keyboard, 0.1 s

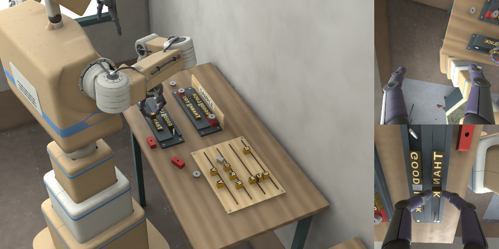R -136 1196 1361, 0 100 0, -91 0 -41, 17, tips 0 -17 146, 0 17 146. L -312 963 1632, 0 100 0, 63 0 -78, 126, tips 0 75 146, 0 -74 147. Base. Camera 1239, 0 68 73, 100 0 0

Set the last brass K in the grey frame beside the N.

R> x15
